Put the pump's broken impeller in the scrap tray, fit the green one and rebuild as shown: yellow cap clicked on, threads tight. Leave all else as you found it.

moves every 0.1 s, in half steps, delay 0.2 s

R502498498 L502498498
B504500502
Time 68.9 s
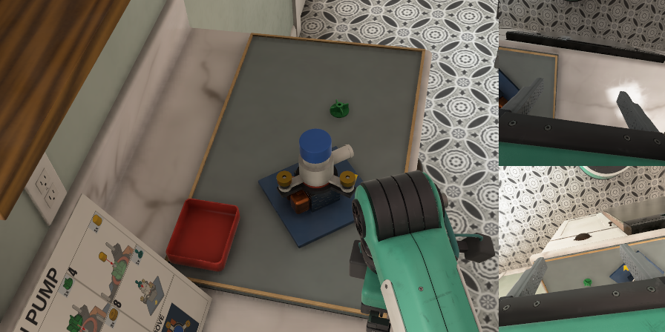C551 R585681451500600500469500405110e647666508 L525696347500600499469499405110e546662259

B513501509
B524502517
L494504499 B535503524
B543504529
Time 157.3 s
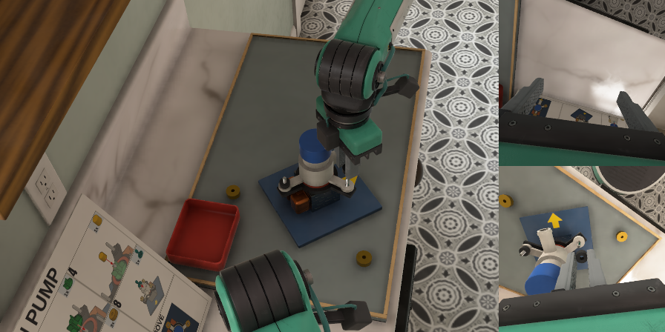C551 R520709413500600500539500408016e565654494 L490696326500600499487499401110e527660243

R487554424500542500500
R479574428500546502500e445528439
R475582434500546502500
R475578440498544502500
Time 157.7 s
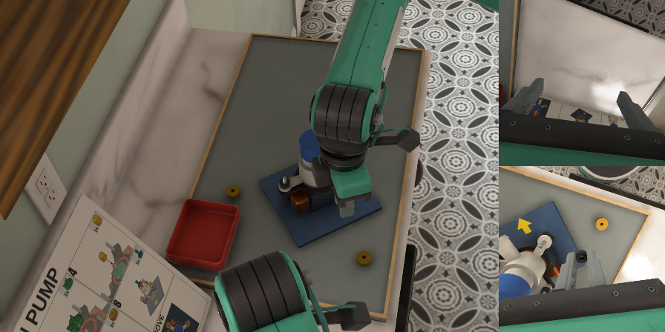C551 R516721398501600501509500400016e553658483 L490696326500600499487499401110e527661243

R483570456498534500500
R492560474498520500500
R496544490500508502500
R500530498500502502500
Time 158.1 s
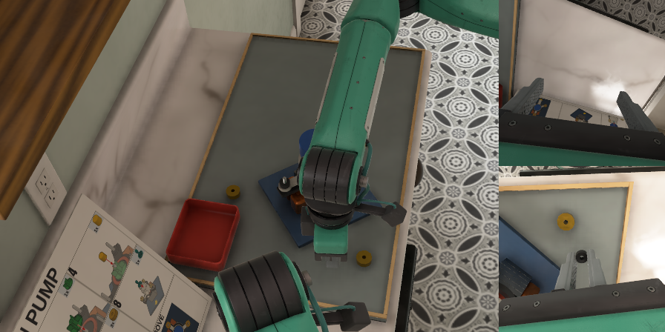C551 R511736388501600500484500401016e546667473 L490696326500600499487499401110e527661243

R502516502
R504506502500500500510
R502500500
hold
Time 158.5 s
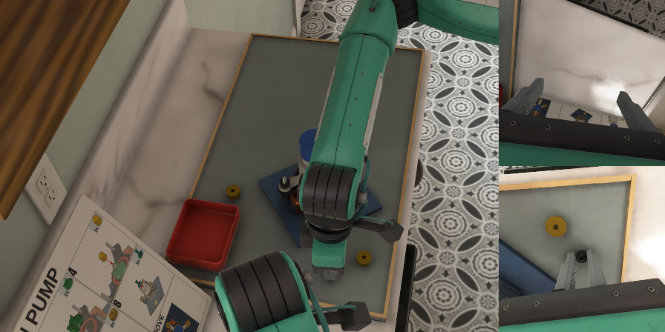C551 R511741388500600500483500401022e545669473 L490696326500600499487499401110e527661243

hold
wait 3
R500474504
R494448510500504500500
R478426530500522500500
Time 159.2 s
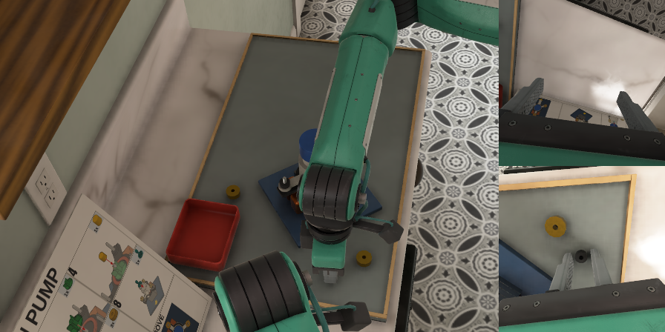C551 R511740388500600500483500401026e545668473 L490696326500600499487499401110e527661243

R459414551500540500500
R447410567500550500500
R445414571500550500500
R445428573500550500500e518464522
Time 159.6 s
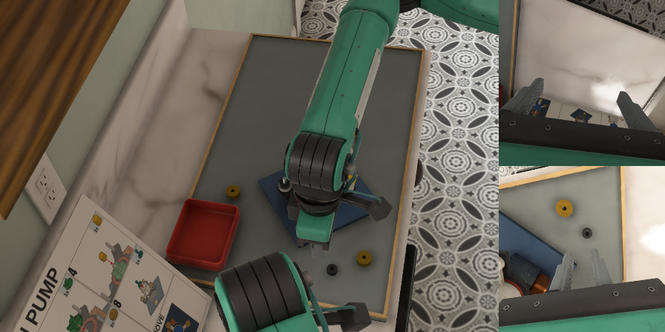C551 R505724396500600500464500407026e549660478 L490696326500600499487500401110e527661243

R449444573500546500500e516470518
R473466570502540500500
R499486564502532500500
R509502544500522502500
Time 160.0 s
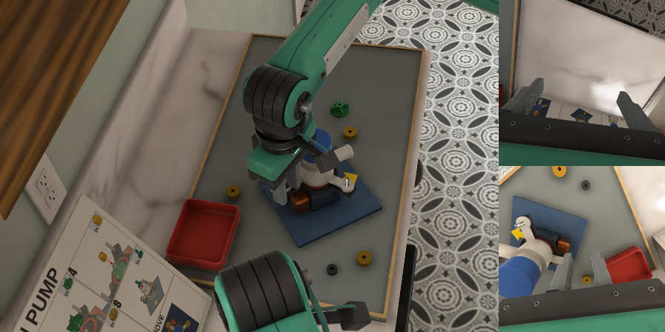C551 R494710412500600499433500426026e555654484 L490696326500600499487499401110e527661243

R508514520500514502500
R504512504500508500500
hold
hold
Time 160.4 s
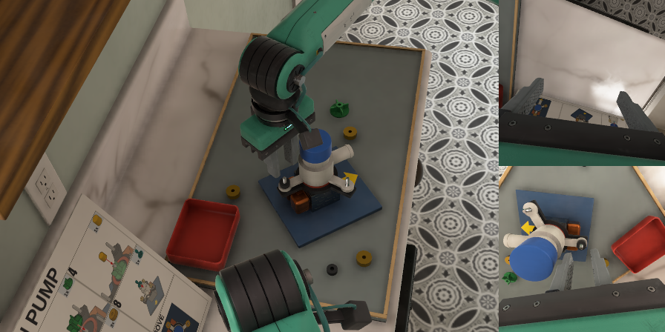C551 R495711420500600500422500437026e558655488 L491696326500600499487499401110e527661243

hold
R504514500
R504530500
R502538500
